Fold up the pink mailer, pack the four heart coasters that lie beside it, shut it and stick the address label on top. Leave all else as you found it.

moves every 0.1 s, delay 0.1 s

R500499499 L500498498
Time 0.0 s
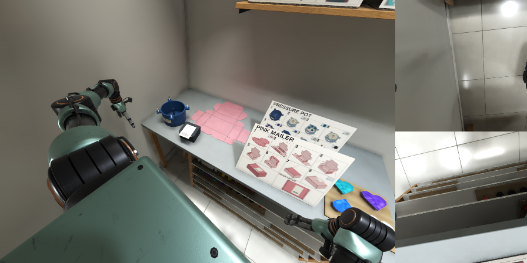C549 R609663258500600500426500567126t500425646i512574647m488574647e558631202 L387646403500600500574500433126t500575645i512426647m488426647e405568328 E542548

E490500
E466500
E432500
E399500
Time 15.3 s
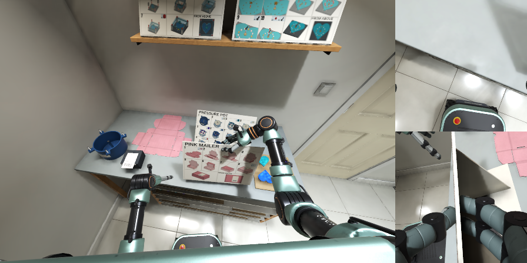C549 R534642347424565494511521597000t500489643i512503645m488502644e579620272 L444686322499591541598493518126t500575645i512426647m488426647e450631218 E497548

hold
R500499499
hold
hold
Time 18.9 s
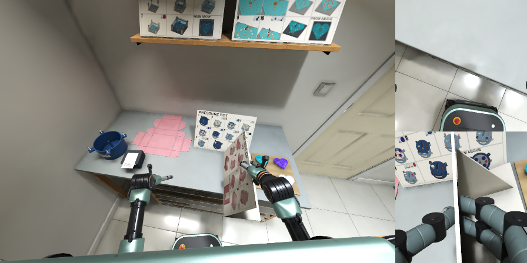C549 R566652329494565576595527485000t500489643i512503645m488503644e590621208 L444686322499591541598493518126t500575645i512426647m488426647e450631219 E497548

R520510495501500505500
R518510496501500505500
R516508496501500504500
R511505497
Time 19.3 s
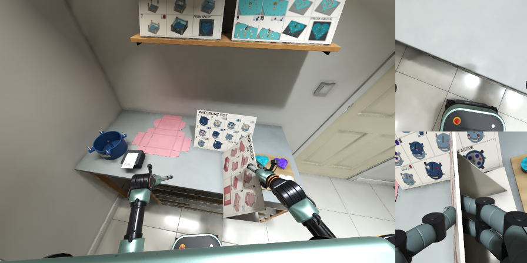C549 R573656328489563577593533486000t500489643i512503645m488502644e605612209 L444686322499591541598493518126t500575645i512426647m488426647e450631219 E497548

hold
R499499499500500500500
hold
hold
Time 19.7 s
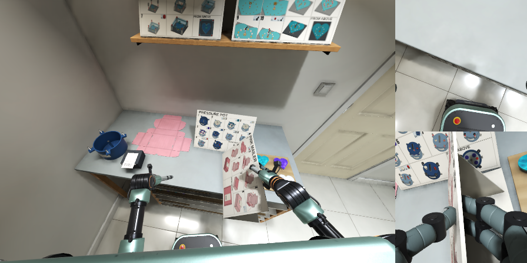C549 R575657327488563577593535485000t500489643i512504645m488502644e610608209 L444686322499591541598493518126t500575645i512426647m488426647e450631219 E497548

Rt500518491i500485492m500485492
Rt500510497i500492497m500492497
Rt500486507i500517505m500519507
Rt500456508i500546507m500543508
Rt500445504i500563501m500563502
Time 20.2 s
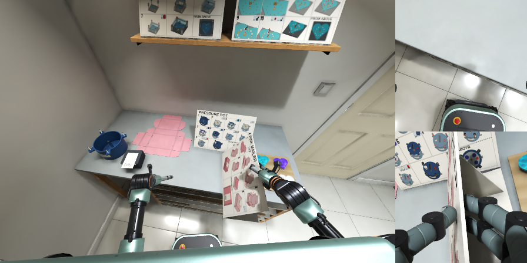C549 R575657327489563577593534485012t500482647i512512649m488511649e610608210 L444686322499591541598493518126t500575645i512426647m488426647e450631219 E497548

Rt500457497i500550496m500548498
Rt500476494i500528494
Rt500486495i500513496m500516495
hold
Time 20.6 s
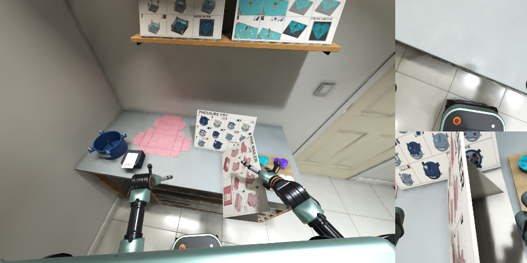C549 R575657327489563577593534485124t500428647i512571648m488568649e610608209 L444686322499591541598493518126t500575645i512426647m488426647e450631219 E497548

hold
R500484504t500498499
R500469510
R499459517501499499500t500501500
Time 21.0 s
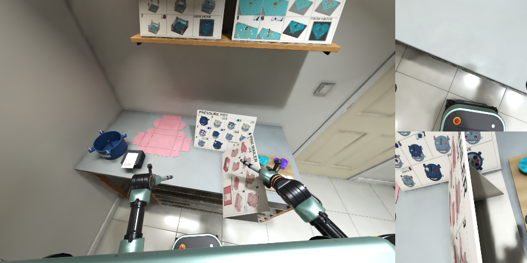C549 R575653329489563577593534486126t500424645i512573647m488574647e612607211 L444686322499591541598493518126t500575645i512426647m488426647e450631219 E497548

R497458524502498498500t500505500i500496499m500496500
R489465534503496496500t500513500i500489499m500488500
R480476540504493495500t500512500i500489500m500488500
R471485544504490496500t500510500i500489500m500489500
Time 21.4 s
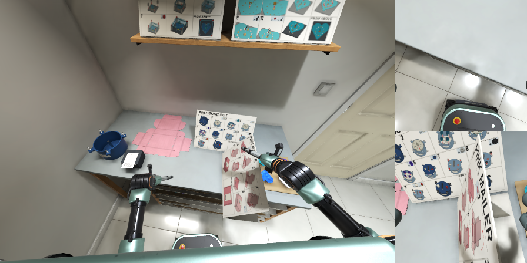C549 R572638340488561578594531490114t500434646i512565647m488565647e617605222 L443686322498591541598493518126t500575645i512426647m488426647e450631219 E497548

R467492542503489498500t500507500i500489500m500489500
R464497541502488499500t500505500i500489500m500489500
R463501540502488499500t500505500i500489500m500489500
R462502539502488499500t500506500i500491500m500491500
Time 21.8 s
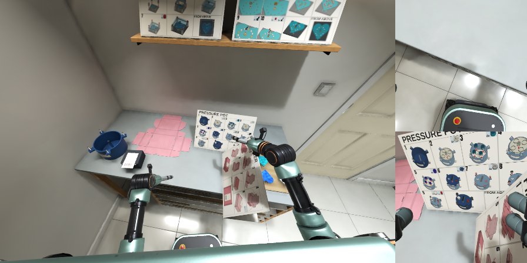C549 R559635358477559577596529507092t500443646i512552647m488552647e592625237 L444686322499591541598493518126t500575645i512426647m488426647e451631219 E497548

R462503537501489499500t500507500i500496500m500496500
R461502536501489498500t500508500i500497500m500497500
R460502536501489498500t500501500i500497500m500497500
R460502535500489498500t500511500i500487499m500487499
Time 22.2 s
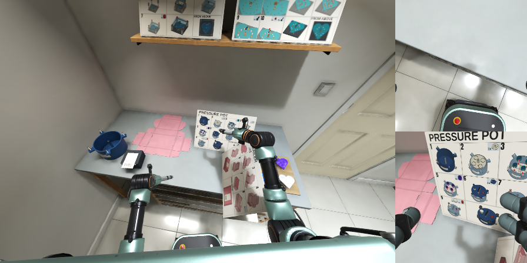C549 R540637376464558573593526525077t500451646i512545647m488545647e566629258 L444686322499591541598493518126t500575645i512426647m488426647e451631218 E497548

R460501536500489497500t500503500i500499500m500499500
R460500536500489496500t500503500i500499500m500499500
R460499535500490495500t500512498i500493499m500493499
R460498535500490495500t500499500i500503500m500503500
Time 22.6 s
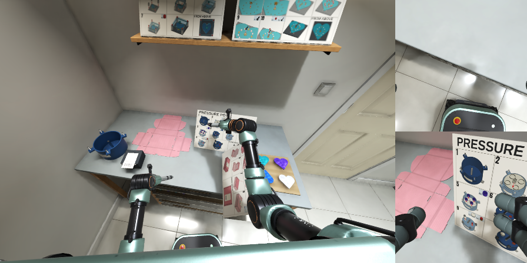C549 R526638389457560567590523537068t500456646i512541647m488541647e556624271 L444686322499591541598493518126t500575645i512426647m488426647e451631218 E497548

R459496535501489495500
R460495533501489494500m500507500
R460495532500489494500
R463496526500491495500
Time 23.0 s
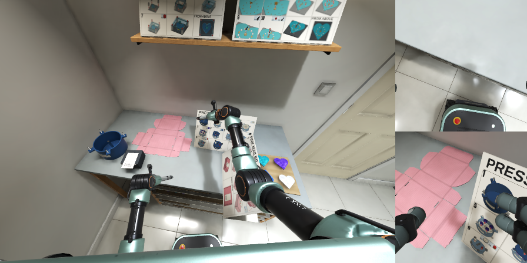C549 R509637404452563561585515551071t500455646i512543647m488543647e547611288 L444686322499591541598493518126t500575645i512426647m488426647e451631218 E497548

R467496520501492496500i500501500
R479498510501495497500
hold
hold
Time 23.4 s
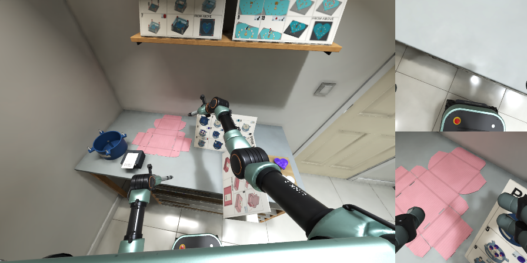C549 R497636411450566556580511559072t500454646i512544647m488544646e542596300 L444686321499591541598493518126t500575645i512426647m488426647e451631217 E497548

hold
hold
hold
hold
R501499499
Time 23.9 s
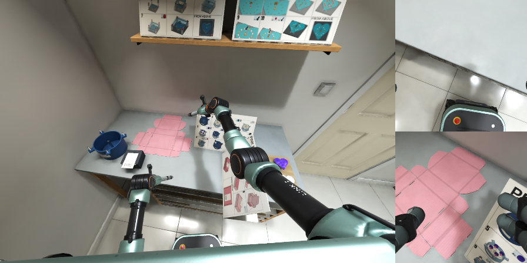C549 R497636411450566556580511559072t500454646i512544647m488544646e542596300 L444686322499591541598493518126t500575645i512426647m488426647e451631218 E497548

hold
hold
hold
B501502499
B503509497
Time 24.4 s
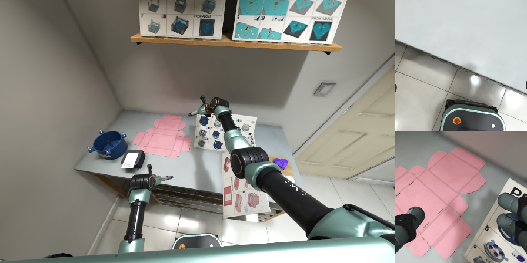C549 R497636411450566556580511559072t500454646i512544647m488544646e542596300 L444686322499591541598493518126t500575645i512426647m488426647e451631218 E497548

B507519494
B511529490
B516538486
B519547483
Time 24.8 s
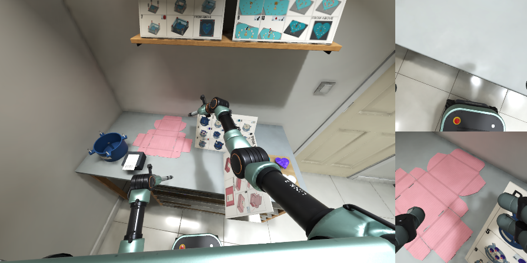C549 R497636412449565556580511559072t500454646i512544647m488544646e540596301 L443686322498591541598494518126t500575645i512426647m488426647e449631219 E497548

B522554480
B524560478
B527563477
B527565476
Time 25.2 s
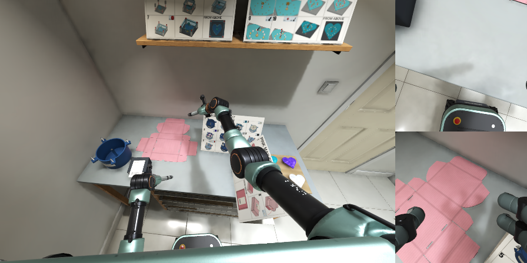C549 R497636412450566556580511559072t500454646i512544647m488544646e539596301 L444686322499591541598493518126t500575645i512426647m488426647e447631220 E497548

B527565476
B526564477
B526561478
B523556479
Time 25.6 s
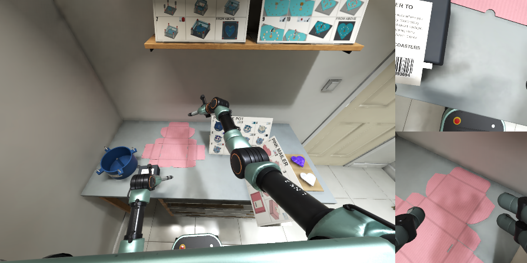C549 R497636411450566556580511559072t500454646i512544647m488544646e542596300 L444686322499591541598493518126t500575645i512426647m488426647e451631218 E497548

B520548482
B516540486
B513532488
B509522492
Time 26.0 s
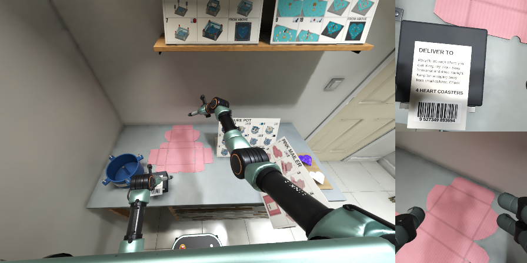C549 R498636411450566556580511559072t500454646i512544647m488544646e544596299 L445686321499591541598493518126t500575645i512426647m488426647e452631217 E497548

B505511496
hold
hold
hold
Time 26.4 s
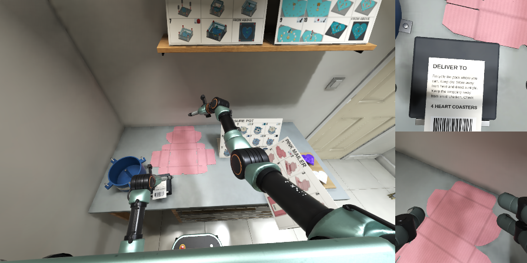C549 R498636411450566556580511559072t500454646i512544647m488544646e543596299 L444686321499591541598493518126t500575645i512426647m488426647e452631217 E497548

hold
hold
L498502500
L497512500500501500500
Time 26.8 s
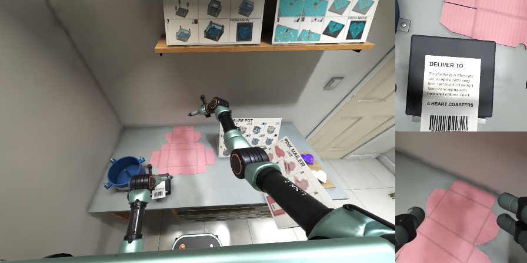C549 R497636411450566556580511559072t500454646i512544647m488544646e542596300 L444686322499591541598493518126t500575645i512426647m488426647e450631218 E497548

L496523501500502500500
L496528500
L498527500
L499526499
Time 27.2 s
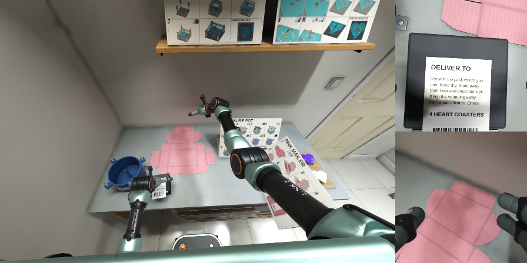C549 R497636411450566556580511559072t500454646i512544647m488544646e542596300 L442696322500591541598493517126t500575645i512426647m488426647e447631219 E497548

L500523499
L500515499
L500505499
hold
